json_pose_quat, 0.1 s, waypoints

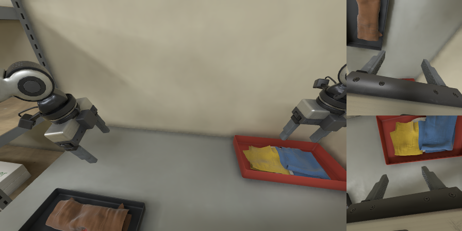R 431 -417 230, 22 1 -98, -16 -99 -5, 80. L 461 168 230, 22 -25 -94, 96 -14 26, 87. Base. Head -6 32. Camera 129 -9 513, 85 -8 -52, -10 -100 0
{"right": {"position": [0.431, -0.417, 0.230], "rotation": [0.014, -0.990, 0.082, -0.110], "gripper": 0.080}, "left": {"position": [0.461, 0.168, 0.230], "rotation": [0.172, 0.753, 0.635, 0.003], "gripper": 0.087}, "base": [0.000, 0.000, 0.000], "head": [-0.100, 0.552]}

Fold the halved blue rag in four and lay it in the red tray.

{"right": {"position": [0.420, -0.378, 0.237], "rotation": [0.033, -0.989, 0.093, -0.110], "gripper": 0.089}, "left": {"position": [0.455, 0.167, 0.237], "rotation": [0.171, 0.754, 0.634, 0.003], "gripper": 0.094}, "base": [0.000, 0.000, 0.001], "head": [-0.091, 0.562]}
